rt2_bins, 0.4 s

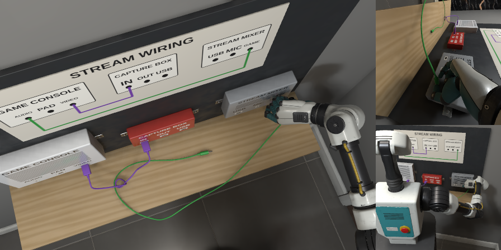R 597 -433 971, 76 -12 -63, 15 99 0, 12, tips 19 28 107, 18 64 108, 7 45 65, -10 42 58, -22 41 53. Base. Camera 383 -12 2037, 25 -14 -96, -48 -88 0

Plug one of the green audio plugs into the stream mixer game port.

0 111 131 148 128 128 128 218 128 129 128 128 128 128 128 128 132 128 127 130 128 127 130 128 128 128
